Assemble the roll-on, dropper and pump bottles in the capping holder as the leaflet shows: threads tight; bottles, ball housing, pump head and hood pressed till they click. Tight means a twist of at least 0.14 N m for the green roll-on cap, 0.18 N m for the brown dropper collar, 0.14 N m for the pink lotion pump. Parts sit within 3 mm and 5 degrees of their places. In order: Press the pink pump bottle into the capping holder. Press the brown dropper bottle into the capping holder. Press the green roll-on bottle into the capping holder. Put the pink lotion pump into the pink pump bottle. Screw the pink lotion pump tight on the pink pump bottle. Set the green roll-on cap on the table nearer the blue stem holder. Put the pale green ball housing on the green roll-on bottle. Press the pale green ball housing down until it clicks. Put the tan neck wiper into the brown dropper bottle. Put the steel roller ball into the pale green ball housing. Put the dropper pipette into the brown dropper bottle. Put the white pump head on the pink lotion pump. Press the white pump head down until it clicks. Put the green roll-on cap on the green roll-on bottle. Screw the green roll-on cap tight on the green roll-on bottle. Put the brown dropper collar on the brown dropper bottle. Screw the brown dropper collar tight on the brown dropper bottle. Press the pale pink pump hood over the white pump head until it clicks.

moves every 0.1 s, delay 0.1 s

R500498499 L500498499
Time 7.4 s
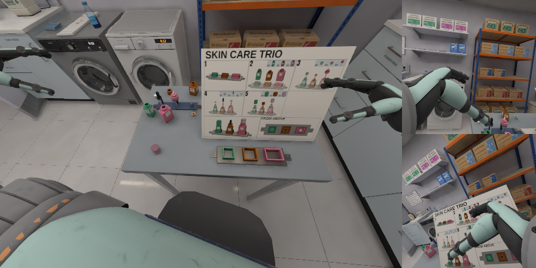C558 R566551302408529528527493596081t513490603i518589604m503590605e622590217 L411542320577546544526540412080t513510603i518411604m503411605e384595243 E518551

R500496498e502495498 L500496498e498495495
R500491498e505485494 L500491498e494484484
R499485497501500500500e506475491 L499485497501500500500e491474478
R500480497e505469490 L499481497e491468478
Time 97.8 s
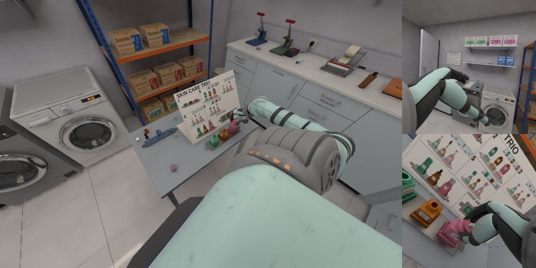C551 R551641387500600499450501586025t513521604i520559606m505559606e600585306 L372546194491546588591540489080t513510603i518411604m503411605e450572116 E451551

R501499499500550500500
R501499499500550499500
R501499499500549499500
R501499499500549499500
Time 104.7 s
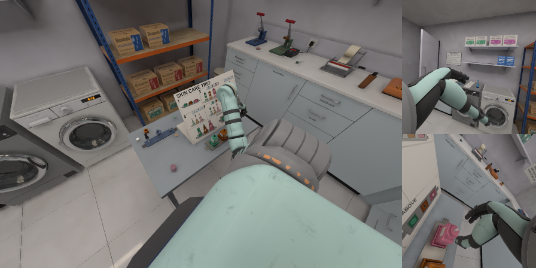C551 R551629387500600500595500532041t512513604i520566605m506567605e543618314 L372546194491546588591540489080t513510603i518411604m503411605e450572117 E451551

hold
hold
R500499501
hold
R500499501
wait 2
R497500495505497502500
R494501490510494503500
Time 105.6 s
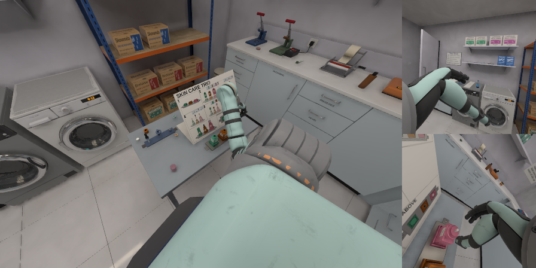C551 R551629387500600500595500532041t512513604i520566605m506567605e543618314 L372546194491546588591540489080t513510603i518411604m503411605e450572116 E451551

R493501487512492504500
R493501486513491506500
R492501485513491507500
R491502485513492507500
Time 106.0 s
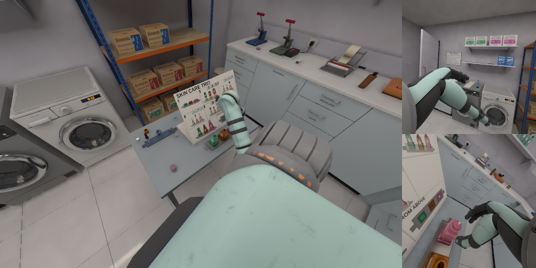C551 R547630382493598516591500542041t512513604i520566605m506567605e554621303 L372546194491546588591540489080t513510603i518411604m503411605e450572116 E451551

R491502486512492507500e535494471
R492502487512491507500
R493502489512491508500
R495502490511491509500
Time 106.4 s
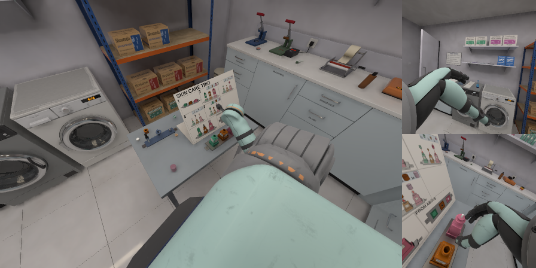C551 R543631376480592533585499553041t513513604i520566605m506567605e569619291 L372546194491546588591540489080t513510603i518411604m503411605e450572117 E451551

R495502491510492508500
R495502492509493507500
R496501495
hold
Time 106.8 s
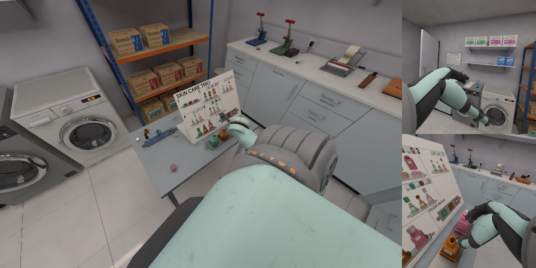C551 R540632373467584543578500562041t513513604i520566605m506567605e580614280 L372546194490546588591540489080t513510603i518411604m503411605e449572117 E451551

R499499502500500501500
hold
hold
hold
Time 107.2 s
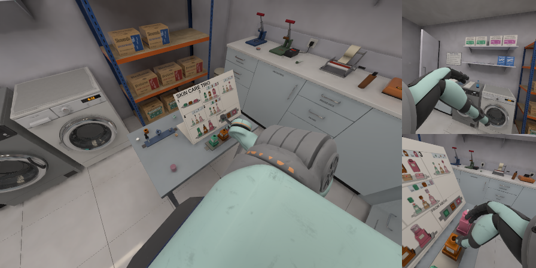C551 R540632372463582544577500564041t513513604i520566605m506567605e580613279 L372546194491546588591540489080t513510603i518411604m503411605e450572117 E451551

hold
B501503499
B504510498
B508521495
B512532492
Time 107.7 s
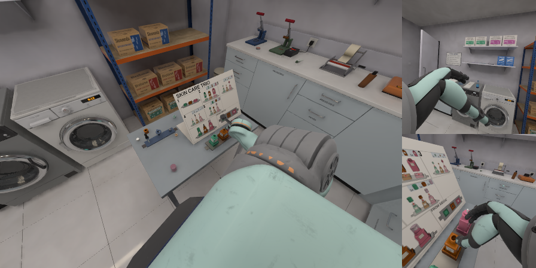C551 R539632371463582544577501564041t513513604i520566605m506567605e579613278 L372545194490546588591540489080t513510603i518411604m503411605e448572116 E451551

B515541489
B518549488
B521555486
B523559485
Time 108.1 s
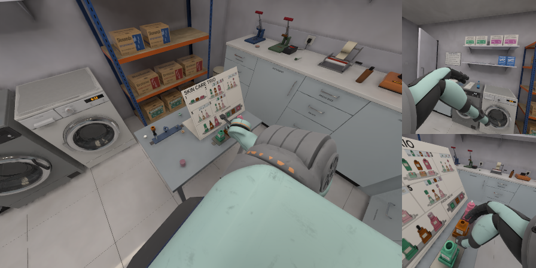C551 R538632371463582544577501564041t513513604i520566605m506567605e576614276 L371545193490546588591540489080t513510603i518411604m503411605e444572115 E451551

B523560485
B523560485
B522558485
B520553487
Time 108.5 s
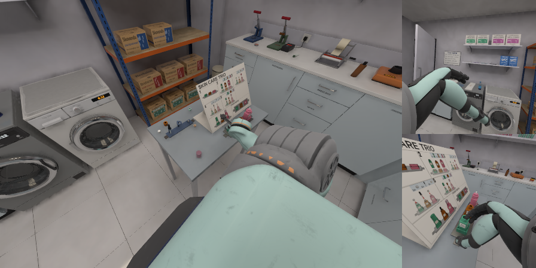C551 R540632372463582544577500564041t513513604i520566605m506567605e580613279 L372546194491546588591540489080t513510603i518411604m503411605e450572117 E451551

B518546489
B515538490
B511529492
B506518495
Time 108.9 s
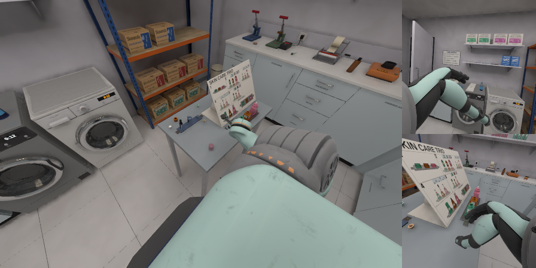C551 R541631372464582544577500564041t513513604i520566605m506567605e582613280 L373547194491546588591540489080t513510603i518411604m503411605e451572118 E451551

B503507498
B503502498
B508502495
B514505491
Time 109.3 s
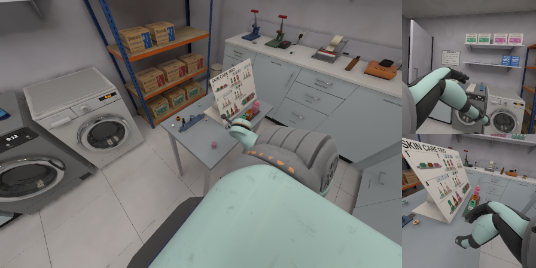C551 R540632373463582544577500564041t513513604i520566605m506567605e581613280 L373546195491546588591540489080t513510603i518411604m503411605e450572117 E451551

B520507487
B525509483
B531511480
B536513476
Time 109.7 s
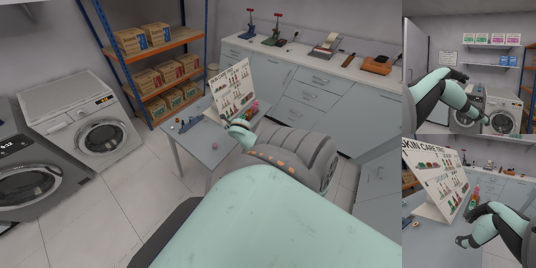C551 R539632372463582544577500564041t513513604i520566605m506567605e579614280 L371546194490546588591540489080t513510603i518411604m503411605e447572117 E451551

B541514473
B545515470
B549517467
B553518464
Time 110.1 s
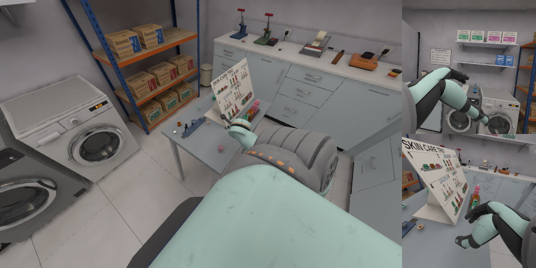C551 R539632372463582544577500564041t513513604i520566605m506567605e579613280 L372546194490546588591540489080t513510603i518411604m503411605e448572117 E451551

B558519462
B561520460
B563521459
B565522457
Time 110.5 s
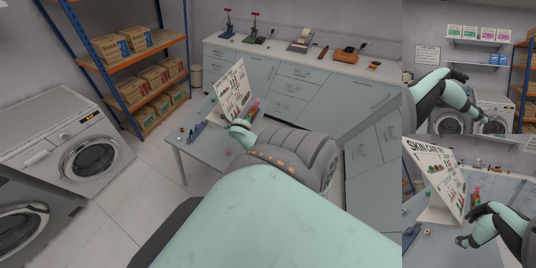C551 R539632372463582544577500564041t513513604i520566605m506567605e580614280 L372546194490546588591540489080t513510603i518411604m503411605e449572118 E451551

B567522456
R501500501 B568523455
B569523454
B569523454
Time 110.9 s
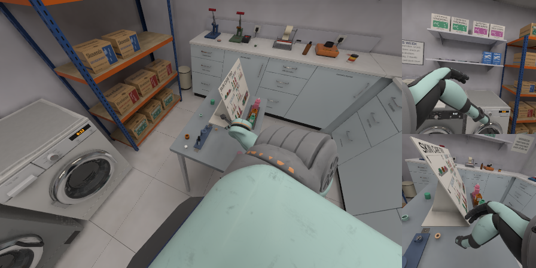C551 R540632372463582544577500564041t513513604i520566605m506567605e577613279 L372546194491546588591540489080t513510603i518411604m503411605e444572120 E451551

B569522455
B568522455
B567522455
B565521457
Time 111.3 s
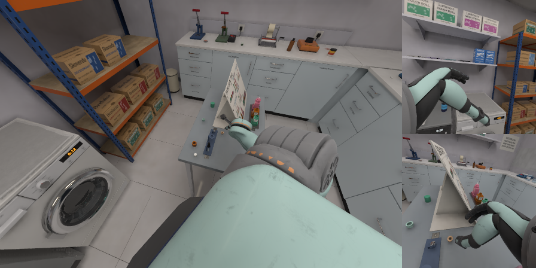C551 R540632372463582544577500564041t513513604i520566605m506567605e581613279 L372546194491546588591540489080t513510603i518411604m503411605e450572117 E451551

B563521459
B560520461
B557519462
B553518465
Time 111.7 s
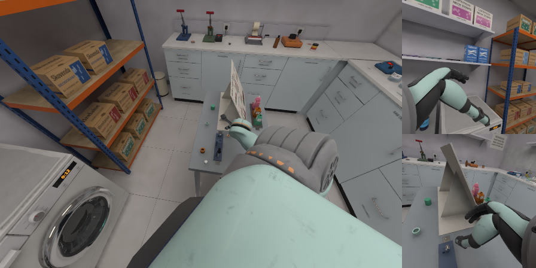C551 R540632372463582544577500564041t513513604i520566605m506567605e581613279 L372546194491546588591540489080t513510603i518411604m503411605e450572117 E451551

B549517467
B545515470
B540514473
B535512477
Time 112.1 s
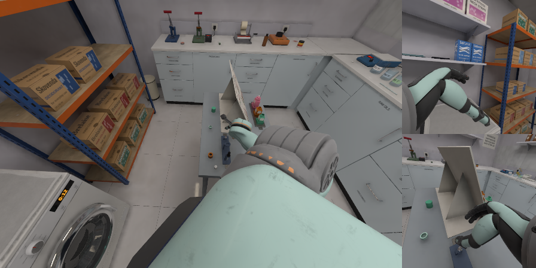C551 R540632372463582544577500564041t513513604i520566605m506567605e581613279 L372546194491546588591540489080t513510603i518411604m503411605e450572117 E451551

B530511480
B524509484
B519507487
B513505491
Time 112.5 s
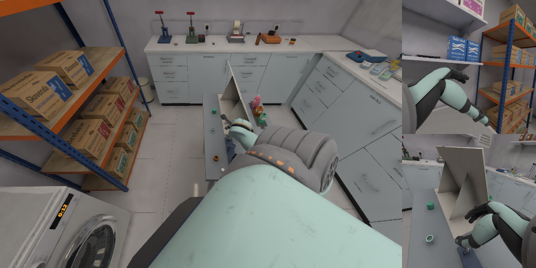C551 R540632371463582544577500564041t513513604i520566605m506567605e582613278 L372546194491546588591540489080t513510603i518411604m503411605e451572116 E451551

B507503495
hold
hold
hold
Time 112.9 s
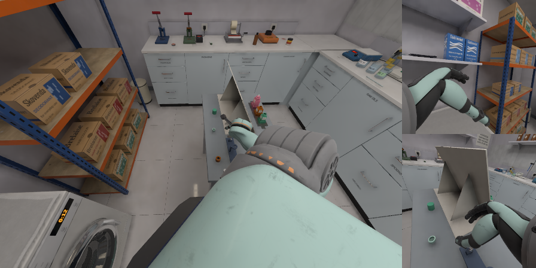C551 R540632372463582544577500564041t513513604i520566605m506567605e581613278 L372546194491546588591540489080t513510603i518411604m503411605e450572116 E451551

hold
hold
hold
R492504507500501500500t500498500i500501500m500501500
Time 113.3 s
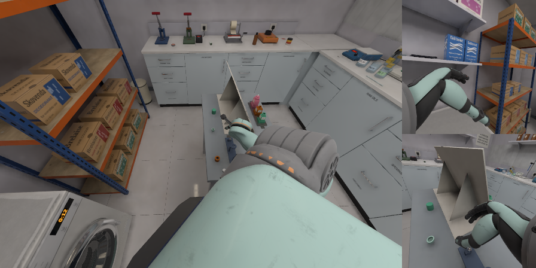C551 R540632372463582544577500564041t513513604i520566605m506567605e580613279 L372546194490546588591540489080t513510603i518411604m503411605e449572117 E451551

R487509514500503500500
R483513523500507500500
R480516530501509501500i500501500e466515527
R479516537501510501500e466512532
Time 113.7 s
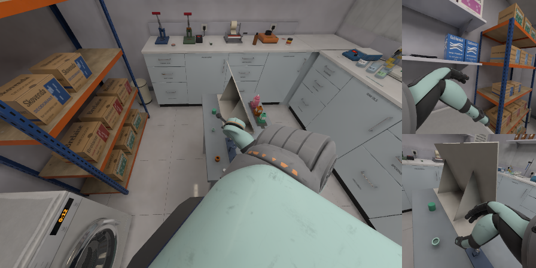C551 R535636377465582546580500560043t512511604i520567605m506567605e573618284 L372546194490546588591540489080t513510603i518411604m503411605e449572117 E451551

R482515542501511500500e465508536
R487513545501511500500e467503538
R491511547502511500500e470498539
R495510548502511501500e472493540
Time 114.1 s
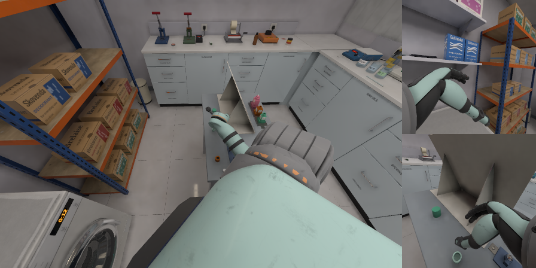C551 R528643395472581552589500546044t512511604i520567605m506567605e558621299 L372546194491546588591540489080t513510603i518411604m503411605e450572117 E451551

R497508546501511501500e473490540
R498506540501510500500
R499505534502509500500
R499504526501507500500
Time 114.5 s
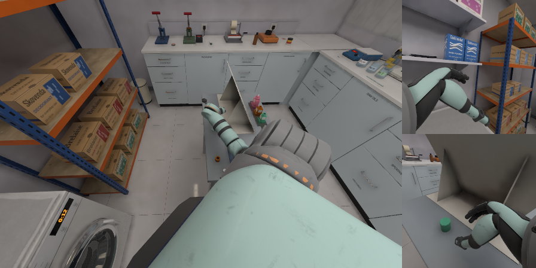C551 R526647414481580557595500532044t512511604i520568605m506567605e546617316 L372546194491546588591540489080t513510603i518411604m503411605e450572116 E451551

R500502518501504500500
R501500509
R501498503
hold
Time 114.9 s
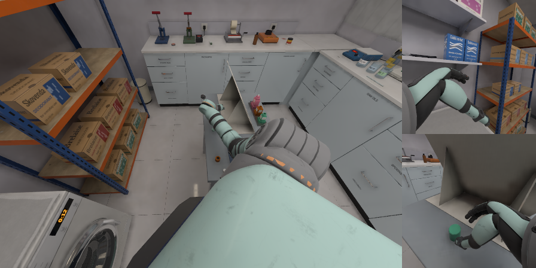C551 R526648422485579560597500525044t512511604i520568605m506567605e541613323 L372546194491546588591540489080t513510603i518411604m503411605e450572116 E451551

R501499500
R501500501
R500506505
R499511509t500503500i500497500m500497500
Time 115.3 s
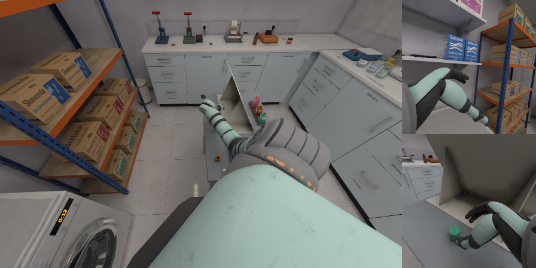C551 R526649423485579560597500525044t512511604i520568605m506567605e540613324 L372546194491546588591540489080t513510603i518411604m503411605e450572116 E451551

R498513510499500501500i500499500m500499500
R498513510t501510499i499495500m500496499
R498510509t500501500i500499500m499500500
R498507507t501507500i500496500m500496500
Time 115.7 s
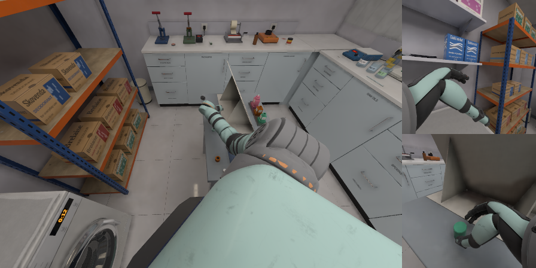C551 R525654427484579559597501525039t513514604i520566605m506566605e538610328 L372546194491546588591540489080t513510603i518411604m503411605e450572116 E451551

R499503504t500498501i500499500m500499501
hold
hold
Rt500503500i500498500m500497500
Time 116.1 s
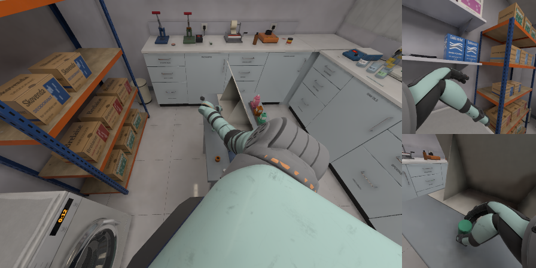C551 R524657429484579559597501525035t513516605i520563605m506564605e536608330 L372546194491546588591540489080t513510603i518411604m503411605e450572116 E451551

Rt500505500i500496500m500495500
Ri500496500m500495500
Rt500505500i500496500m500495500
Rt500505500i500496500m500494500
Rt499500500i500495500m500499500
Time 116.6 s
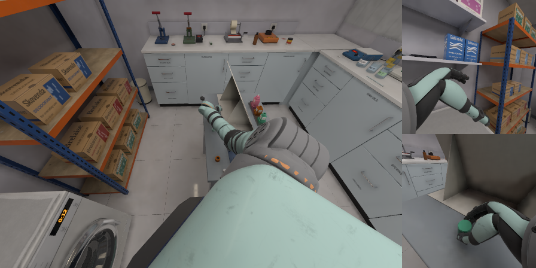C551 R524657429484579559597501525027t513520605i520559605m506559606e536608330 L372546194491546588591540489080t513510603i518411604m503411605e450572116 E451551

Rt500508498i500497499m500497498
Rt501516495i499495498m499494497
Rt502523492i499493497m499491496
Ri499491498
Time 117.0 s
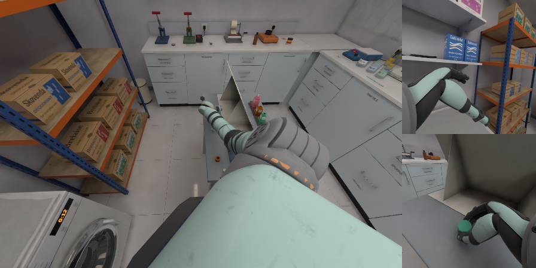C551 R524657429484579559597501525024t513521605i520558605m506558605e536608330 L372546194491546588591540489080t513510603i518411604m503411605e450572116 E451551

R500499500t502519494i499490498m500490497
hold
Rt501518494i499489497m500489496
hold
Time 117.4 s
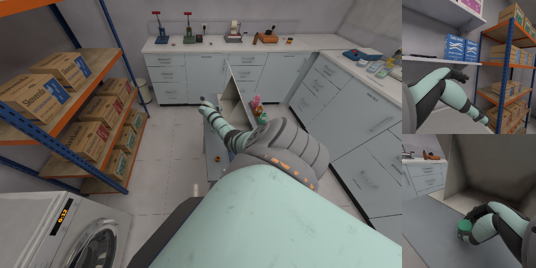C551 R524657429484579559597501525023t513523604i520558605m505558605e536608330 L372546194491546588591540489080t513510603i518411604m503411605e450572116 E451551

hold
hold
R501499499
hold
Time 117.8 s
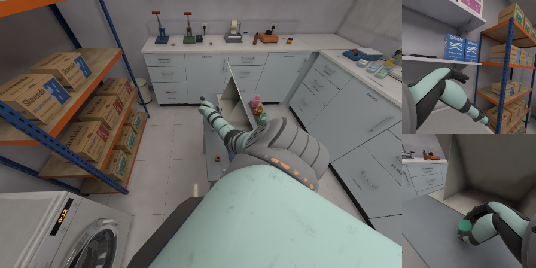C551 R524657429484579559597501525023t513522604i520558605m505557605e536608330 L372546194491546588591540489080t513510603i518411604m503411605e450572116 E451551

hold
hold
R501491500
R500483497
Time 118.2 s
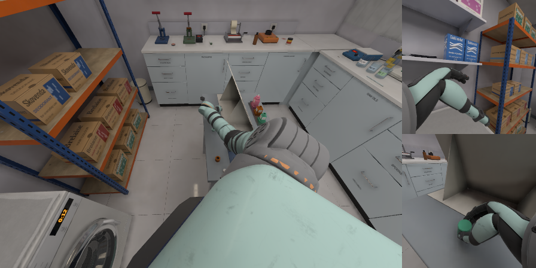C551 R524657429484579559597501525023t513522604i520558605m505557605e536609330 L372546194491546588591540489080t513510603i518411604m503411605e450572116 E451551

R500480486
R501481473e513516476
R503486459e515521465
R503491450e514523457
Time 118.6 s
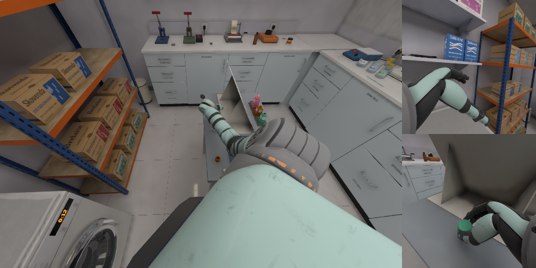C551 R525650424484579559597501525023t513522604i520558605m505557605e540613323 L372546194491546588591540489080t513510603i518411604m503411605e450572116 E451551

R504496447e512521454
R505499446e512518452
R510501448e514513452
R516502450e518508453
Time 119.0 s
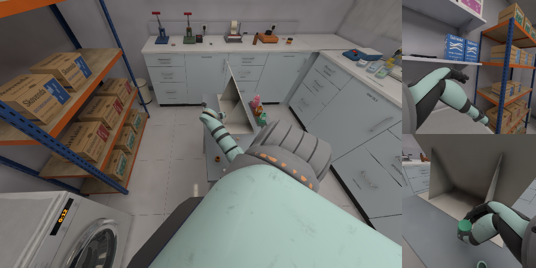C551 R526647400484579560597501525023t513522604i520558605m505557605e546622304 L372546194491546588591540489080t513510603i518411604m503411605e450572117 E451551

R525501455e524503455
R533501460e529498457
R541501466e533494462
R546501473e536489467
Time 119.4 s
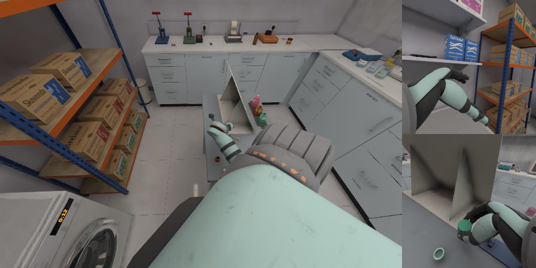C551 R535647382484579560597501525023t513522604i520558605m505557605e556624284 L372546194491546588591540489080t513510603i518411604m503411605e450572117 E451551

R548501478e537485471
R549500481e537481474
R550502483499501500500e535478475
R549505483e532476477
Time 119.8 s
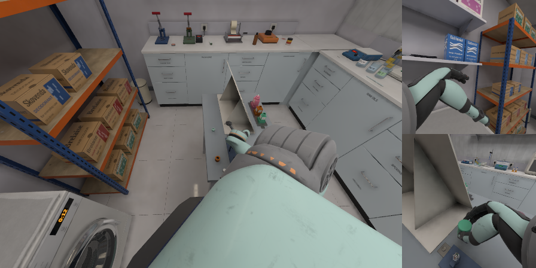C551 R555648371484579560597501525023t513522604i520558605m505557605e573617271 L372546194491546588591540489080t513510603i518411604m503411605e449572117 E451551

R542509485e526478480
R532514489e518484486
R518517495e508493493
R506517499500500500500e501499498
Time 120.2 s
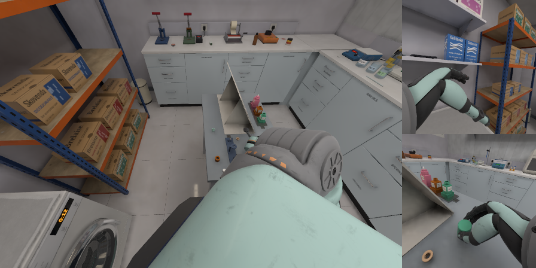C551 R576652363484579559597501524023t513522604i520558605m505557605e584608263 L372546194490546588591540489080t513510603i518411604m503411605e449572117 E451551

R500510500
R499503501
R499500501
hold
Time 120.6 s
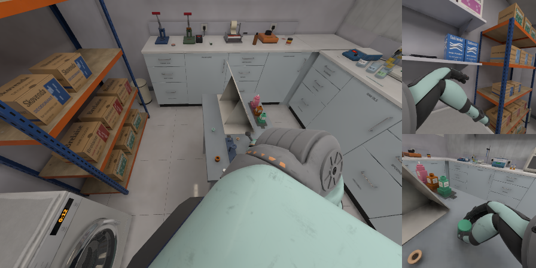C551 R578657362484579559597501524023t513522604i520558605m505557605e584608262 L372546194491546588591540489080t513510603i518411604m503411605e449572117 E451551

Rt501515496i498492498m500493498
Rt500505499i499497499m500497499
Rt500499500i500501500m500501500
Rt500499500
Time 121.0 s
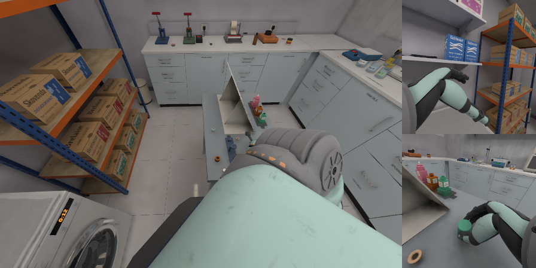C551 R578657362484579559597501524023t513522604i520558605m506557605e584608262 L372546194490546588591540489080t513510603i518411604m503411605e449572117 E451551

Rt500499500i501502500m500502500
Rt500498500i500503500m500503500
Rt500494500i500506500m500506500
Rt500493500i500506500m500506500
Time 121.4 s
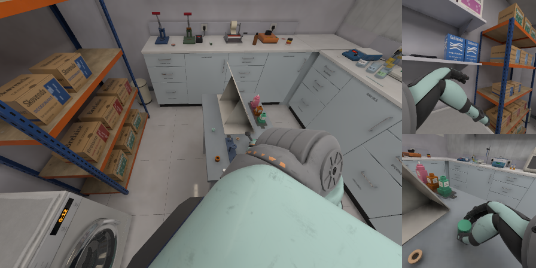C551 R578657362484579559597501524028t513519604i521560605m506560605e584608262 L372546194491546588591540489080t513510603i518411604m503411605e449572117 E451551

Rt500495500i500503500
Ri500501500
R500499500
R500496498
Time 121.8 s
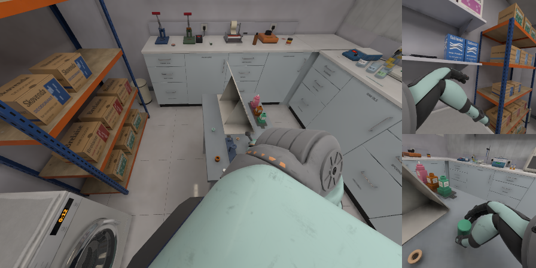C551 R578657362484579559597501524039t513513604i520565605m506565605e584608262 L372546194491546588591540489080t513510603i518411604m503411605e449572117 E451551

R501491495
R502487491
R503484489
R503483489
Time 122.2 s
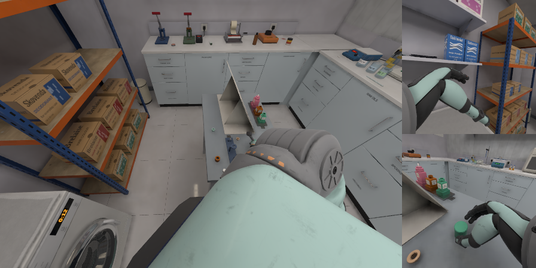C551 R578654360484579559597501524039t513513604i520565605m506566605e585607259 L372546194491546588591540489080t513510603i518411604m503411605e449572117 E451551

R502486491e506492490
R501492496
R500497500
hold
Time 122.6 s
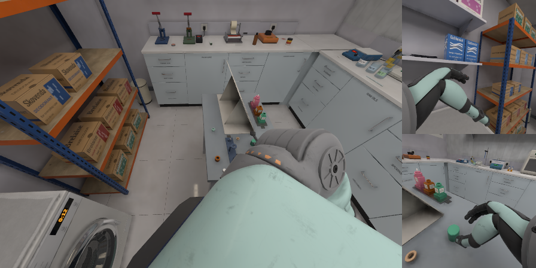C551 R580648356484579559597501524039t513513604i520565605m506566605e587604255 L372546194491546588591540489080t513510603i518411604m503411605e449572117 E451551

hold
hold
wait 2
R499500502
hold
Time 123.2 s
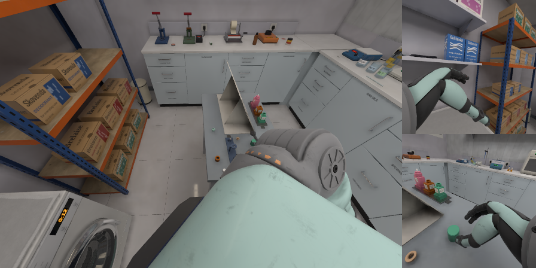C551 R580648356484579559597501524039t513513604i520565605m506566605e587603255 L372546194491546588591540489080t513510603i518411604m503411605e449572117 E451551

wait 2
Rt500499500i499501500m500499500
Rt500494501i498507502m499492497
Rt500486501i496516501m499478483
Rt500480499i495521499m499473467
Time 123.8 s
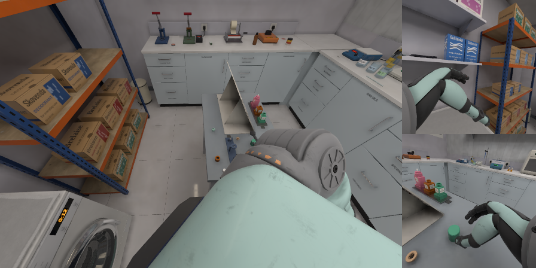C551 R579648356484579559597501524042t513510605i519569606m505561604e587604255 L372546194491546588591540489080t513510603i518411604m503411605e449572117 E451551

Rt500481498i495517497m500480463
Ri498510498m500491475
Ri497503499m501497490
Rm501499495
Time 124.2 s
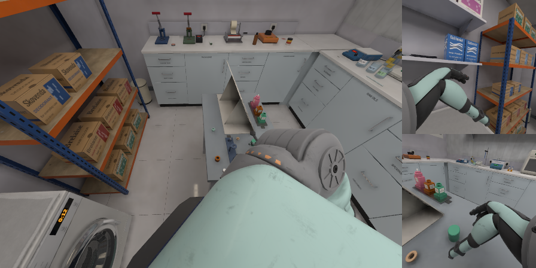C551 R579648356484579559597501524059t513491604i515588604m505537567e587604255 L372546194491546588591540489080t513510603i518411604m503411605e449572117 E451551

hold
R495500504500498500500t500510501i499495501
R487501509500496500500t500512501i500490501
R479501514499492499500t500513501i500488501
